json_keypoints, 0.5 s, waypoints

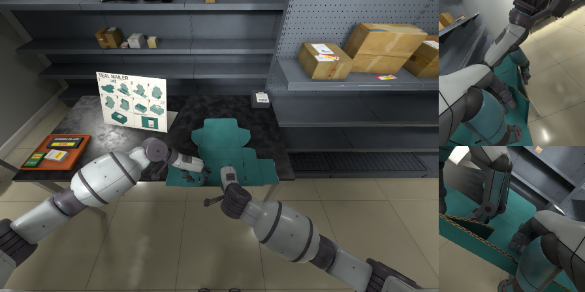R 528 -33 741, 23 0 -97, 97 0 23, 62, tips 21 17 153, 30 99 154, 6 100 154. L 527 98 774, -5 -12 -99, -13 99 -11, 32, tips 21 -32 153, 30 -85 154, 6 -85 155. Base. Head 0 52. Camera 167 -1 1474, 62 0 -78, 0 -100 0
{"right": {"points": [501.1, -33.1, 858.2, 488.0, -33.6, 732.0, 568.2, -33.3, 750.6], "thumb": [21.3, 16.6, 153.3], "index": [30.1, 99.0, 154.0], "middle": [5.9, 99.5, 154.3]}, "left": {"points": [532.7, 112.0, 893.4, 523.2, 123.9, 771.6, 529.8, 72.4, 777.2], "thumb": [21.0, -32.1, 153.2], "index": [29.6, -84.7, 154.3], "middle": [5.9, -84.7, 154.7]}, "base": [0.0, 0.0, 0.000], "head": [0.000, 0.902]}

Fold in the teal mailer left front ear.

{"right": {"points": [506.3, -34.8, 843.2, 485.3, -34.7, 717.6, 569.5, -34.3, 732.6], "thumb": [21.1, 16.7, 153.3], "index": [30.1, 99.0, 155.0], "middle": [5.8, 104.7, 158.2]}, "left": {"points": [572.3, 151.0, 917.7, 569.0, 166.1, 795.8, 573.7, 114.0, 800.6], "thumb": [20.9, -31.6, 153.5], "index": [29.6, -84.8, 154.4], "middle": [5.8, -84.8, 154.2]}, "base": [-0.1, 0.0, 0.000]}
